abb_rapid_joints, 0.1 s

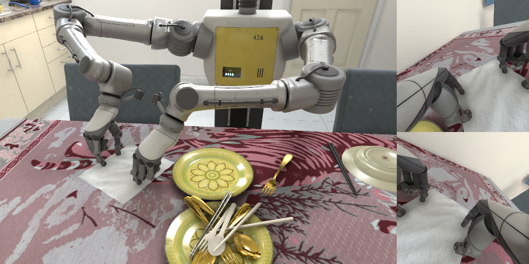R joints 54 97 -61 124 -121 61 -95, 513 -392 766, 5 13 -99, 89 -46 -1, 25, tips 14 22 134, 16 79 136, 7 47 81, -11 44 72. L joints 86 11 -70 73 -121 61 -119, 580 -266 766, -10 -18 -98, -89 46 1, 25, tips 14 -22 134, 17 -80 136, 7 -47 81, -11 -43 71. Torso joints 512. Camera 1153 -59 1264, -84 -10 -53, -11 99 -1
T_ROB_R: MoveAbsJ [54.5,96.9,-60.6,124.2,-121.4,60.7,-95.0], vmax, fine, tool0;
T_ROB_R: g_MoveTo 24.9;
T_ROB_R: Set_thumb [13.9,21.8,133.9];
T_ROB_R: Set_index [16.2,79.0,135.6];
T_ROB_R: Set_middle [6.9,46.9,80.7];
T_ROB_R: Set_ring [-10.8,43.5,71.7];
T_ROB_L: MoveAbsJ [86.2,10.5,-69.7,73.1,-120.5,61.1,-119.0], vmax, fine, tool0;
T_ROB_L: g_MoveTo 24.9;
T_ROB_L: Set_thumb [13.9,-22.2,134.1];
T_ROB_L: Set_index [16.6,-79.6,135.5];
T_ROB_L: Set_middle [6.9,-47.0,80.5];
T_ROB_L: Set_ring [-11.2,-43.0,71.2];
Set_torso [512.3];

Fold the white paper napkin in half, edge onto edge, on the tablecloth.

T_ROB_R: MoveAbsJ [54.4,96.6,-60.8,123.9,-121.2,60.6,-95.3], vmax, fine, tool0;
T_ROB_R: g_MoveTo 24.1;
T_ROB_R: Set_thumb [14.1,23.3,133.9];
T_ROB_R: Set_index [16.2,77.6,135.8];
T_ROB_R: Set_middle [6.9,46.9,80.8];
T_ROB_R: Set_ring [-10.8,42.9,71.1];
T_ROB_L: MoveAbsJ [86.1,10.4,-69.8,72.9,-120.5,61.0,-119.1], vmax, fine, tool0;
T_ROB_L: g_MoveTo 23.5;
T_ROB_L: Set_thumb [14.5,-24.0,134.1];
T_ROB_L: Set_index [15.9,-77.6,135.5];
T_ROB_L: Set_middle [6.7,-46.5,80.4];
T_ROB_L: Set_ring [-11.2,-42.9,71.2];
